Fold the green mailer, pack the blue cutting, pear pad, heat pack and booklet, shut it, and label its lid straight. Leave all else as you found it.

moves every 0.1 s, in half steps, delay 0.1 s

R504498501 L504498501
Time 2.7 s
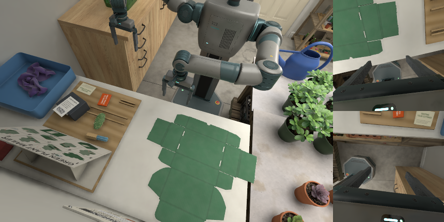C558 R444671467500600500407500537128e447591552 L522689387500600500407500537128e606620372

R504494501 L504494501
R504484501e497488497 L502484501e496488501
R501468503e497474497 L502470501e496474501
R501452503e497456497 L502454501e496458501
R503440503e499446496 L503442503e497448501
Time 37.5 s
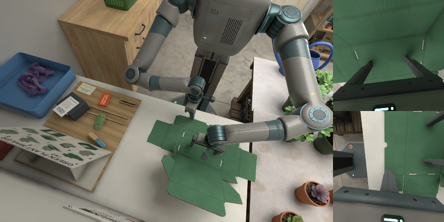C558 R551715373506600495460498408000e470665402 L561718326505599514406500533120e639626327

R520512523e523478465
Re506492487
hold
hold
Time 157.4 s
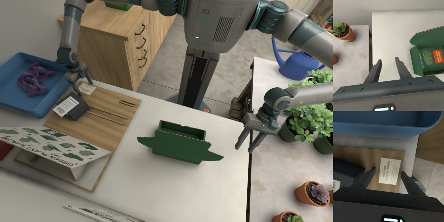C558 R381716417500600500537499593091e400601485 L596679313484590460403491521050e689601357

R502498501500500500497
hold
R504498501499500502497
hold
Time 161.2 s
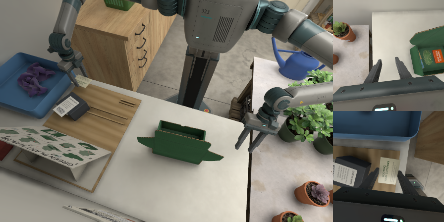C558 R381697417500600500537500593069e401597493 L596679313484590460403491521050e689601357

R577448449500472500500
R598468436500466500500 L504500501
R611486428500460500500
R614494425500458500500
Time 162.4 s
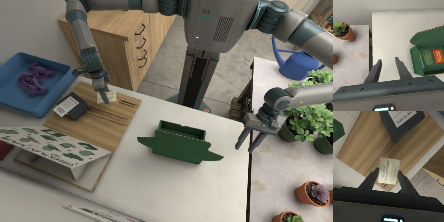C558 R432690382500600500472500596069e399605456 L596679313484590460403491521050e689600357

R616498424500458500500
R614498425500458500500
R616498425498460499500e542516368
R614496425498460499500e547512372
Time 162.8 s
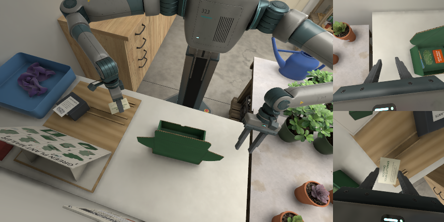C558 R451690368500600501450500586069e403609434 L596679313484590460403491521050e689600357

R614496425498458499500e556508371
R615496423498458499500
R618498426501458498500
R617500428500458500500
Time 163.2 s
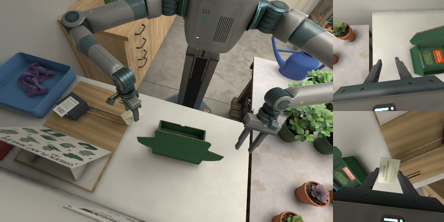C558 R470690355500600500430500572069e413611413 L596679313484590460403491521050e689600357

R618500432498456499500
R620502437498454499500
R622504440498452499500e591508399
R623506442498452499500e598506401
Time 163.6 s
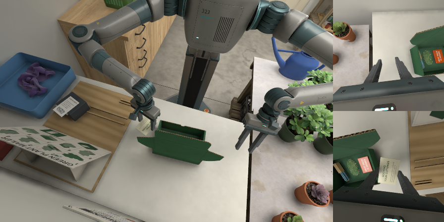C558 R490690343500600501414500551069e427613394 L597679313484590460403491521050e689600357

R621510444498454499500
R612520450498458499500
R583548463498468499500
R551578478498480499500
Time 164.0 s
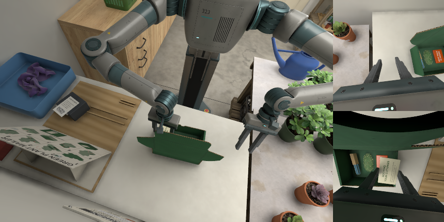C558 R510693333500600501404500527069e442616381 L597679313483590460403491521050e689600357

R521598492
R506604500e523556499
R499584502
R499558502500500500511
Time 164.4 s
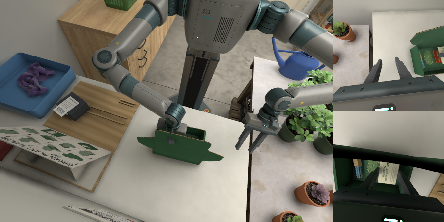C558 R515709331500600500402500521069e447625379 L597679313483590460403491521050e689600357

R499530502
R499512502
hold
hold
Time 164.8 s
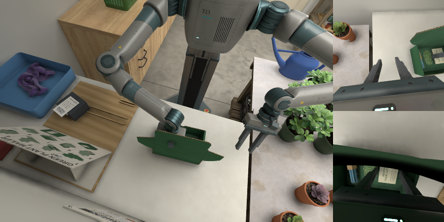C558 R515715331500600501402500521080e448627380 L597679313483590460403491521050e689600357

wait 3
R497498503
hold
R495500503
hold
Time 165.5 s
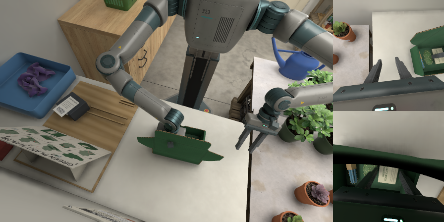C558 R515715331500600501402500521080e448627380 L597679313483590460403491521050e689600357

hold
R499498502
hold
R499492502 L497496501500502500500
R499460502 L492494498497512501500
R499424502 L485490493497524503500
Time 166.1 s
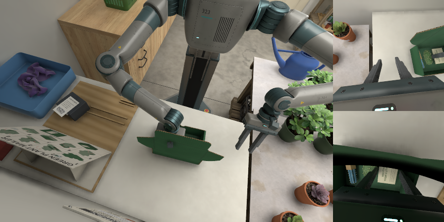C558 R514714331500600501402500521080e447626380 L596679313483590460403491521050e689600358

R497388501498498499500 L480488490495532503500
R495374503498496499497e480430496 L478488489494536505500
R480384502495484496500 L476488488494538505500
R463408503492472493500 L476488490494538505500
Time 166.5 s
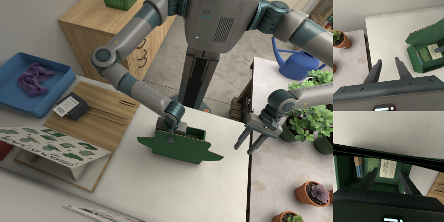C558 R514697331500600499402501519077e443616380 L593677311474589462408490539050e691600359

R449438501487462489497 L476488488494538505500
R445458501485458487500 L476488490494538505500
R443470501483456488497 L476486490494538505500e501490498
R443472501483456488500 L478486491494536505500e499490497
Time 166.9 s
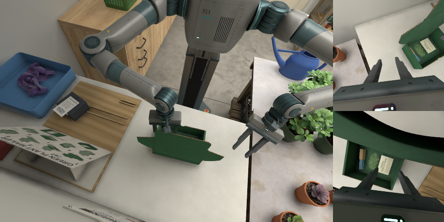C558 R506686331507599492400507498071e432611388 L590676309464587467420489559050e692599360

R444472499483456488497 L480486490492536504500e497490495
R445472501483456486500 L480488491494536505500
R445472501483456486497 L480488490494538505500
R445472501483456488500 L478488491494538505500
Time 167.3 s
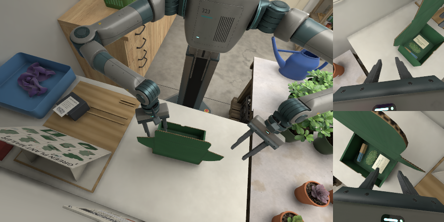C558 R497682331517597486405513471065e421610400 L586674307455585472435490575050e692597360

R445472501483454488497 L478488491494538505500
R447472502483454488500 L480488491494538505500
R446472504483456488497 L480488491494538505500
R446472504483456488500 L482488492494538505500
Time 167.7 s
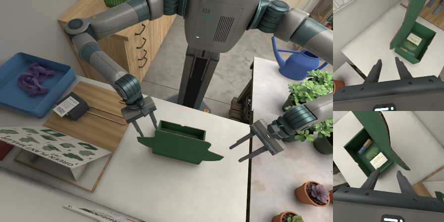C558 R488677331528594482417515446059e414610410 L582672305448583481453491588050e690598358

R446470504483456486497 L482488492492538504500
R446470504483454486500 L482488492492536504500
R444470503483456488497 L481488494494536505500
R446470504483456488500 L481488494495538503500e471512478
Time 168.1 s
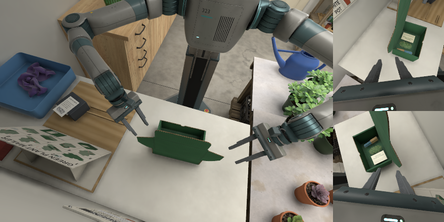C558 R478673331540590482435514425053e409610419 L579671303443581490474493596050e688600356

R451472501483456488500 L482488492494538505500e469512478
R459474496483454488497 L482488492494538505500
R477480480483454488500 L483488493494538505500
R497484463481454488500 L483488493494538505500
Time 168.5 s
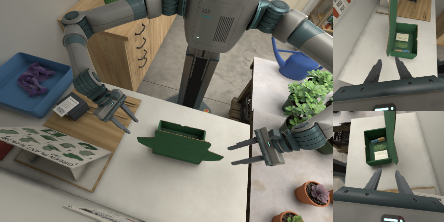C558 R470668331551585485458509410050e409611421 L576669302440580501496496600050e683602353

R519490447483456488500 L484488491494538505500
R530492438483458488500e549518419 L486490491495534503500
R528494452488470492500e540508433 L490492497495524503500
L496494501
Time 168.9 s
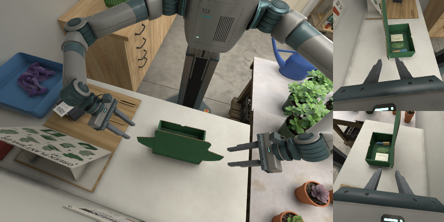C558 R472667322560580491483502401050e415614410 L573667300440579512517499598050e677605349

R508496496
hold
L501496504500500500500
hold
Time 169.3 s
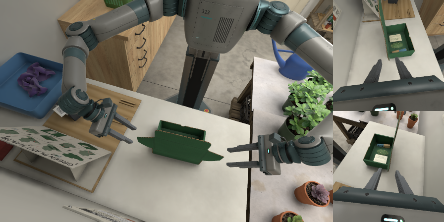C558 R474666320561579492487500401050e415614409 L573667300440579513521500598050e677605349

L500500500
hold
hold
R501498503 L499498502
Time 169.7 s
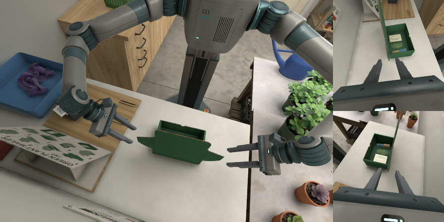C558 R474667320561579492487500401050e415614409 L573667300440579513521500598050e677605349

R502498501 L500500500
L500500500
hold
hold
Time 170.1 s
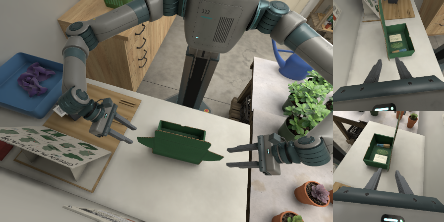C558 R474667319561579492487500401050e416614409 L573667300440579513521500598050e676605349

hold
R516516503500500500493 L487516507500500500494e484500491
R529534501500500500486 L474534511500498500487e478512489
R540550498 L462548513e469518484
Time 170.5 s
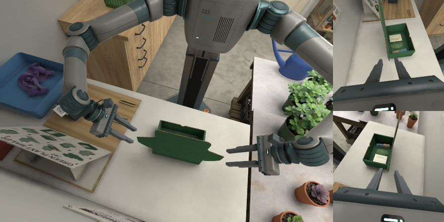C558 R476669319561579492487500401036e416615408 L571669300440579513521500598037e675605348

R544554495498502499494 L458552514498496499493e473524487
R545554495 L458552514
R542550499 L462548513
R531534501 L474532511
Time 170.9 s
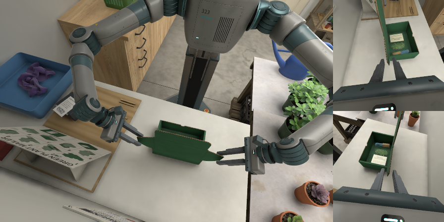C558 R483678318561579492486500401030e418620406 L564678302440579512519500598030e671609346

L485518508
hold
R501500503500500500470 L499500504500498500470
R501498503 L501498503
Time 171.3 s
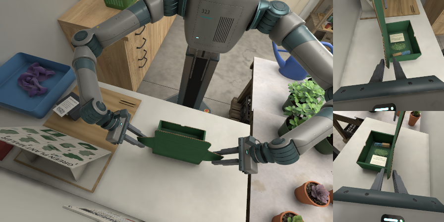C558 R485681318561579491486500401023e419621406 L562681303440579511519500598028e670611346

hold
hold
R501498503500502500500 L502498501500498500500
R503498505498516499500 L501498504500486500500
